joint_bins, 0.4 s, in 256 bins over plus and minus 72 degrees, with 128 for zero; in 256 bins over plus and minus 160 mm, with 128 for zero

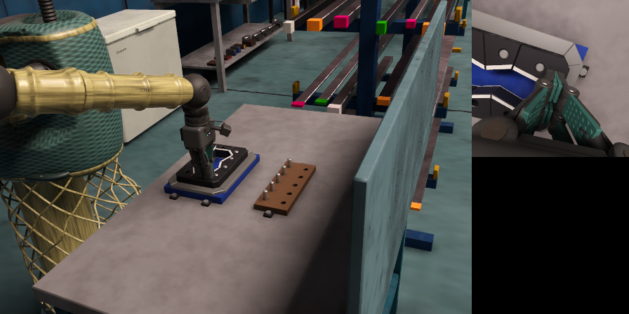R joints 123 53 54 126 -79 -72 74, 590 -216 66, 1 0 -100, -15 -99 -1, 0. Torso joints 582. Base. Camera 1035 -1237 687, -29 84 -47, 95 29 -8

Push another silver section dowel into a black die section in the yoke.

132 129 131 127 133 123 126 1 128 128 128 128
